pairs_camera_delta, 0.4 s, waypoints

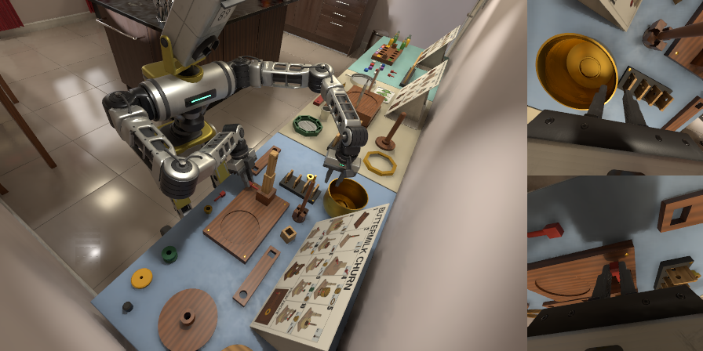R -56 25 965, 22 80 56, 56 -57 60, 15. L 250 20 918, -12 65 75, -94 -32 13, 30. Base. Camera 1581, 12 -66 -74

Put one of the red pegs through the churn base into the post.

R: position x=+8 y=+4 z=-2 rotation rx=-0.1 ry=+0.7 rz=-0.5 grip=-15 | L: position x=+0 y=+0 z=+0 rotation rx=+0.0 ry=+0.1 rz=-0.1 | base forward=+0 left=+0 turn_left=+0.0
